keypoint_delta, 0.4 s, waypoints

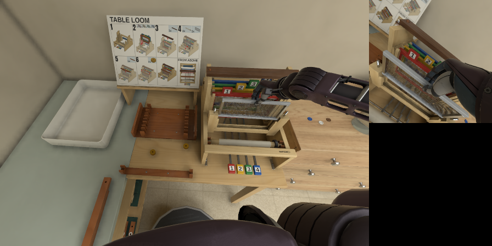R 265 438 397, -15 99 2, 1 -2 100, 5, tips 13 29 105, 21 47 105, 5 46 106, -9 36 47, -18 35 43. Base. Head -10 56. Camera 1486, 0 83 56, 100 0 0

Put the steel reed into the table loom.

R498505501503500504502500493t502514496i498494497m499492496r501499500l501499500 B500500500
